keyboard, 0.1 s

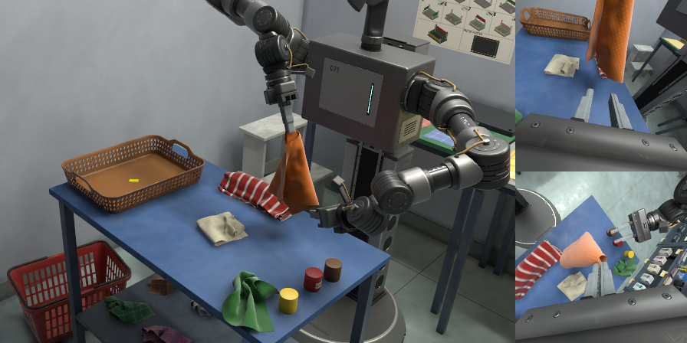R 128 612 1417, 29 89 -36, 26 -43 -86, 2. L 216 786 1286, -40 47 79, 89 0 45, 29. Base. Camera 947, 3 47 88, 100 -7 0

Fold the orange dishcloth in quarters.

R> a1 q1 j1 x2
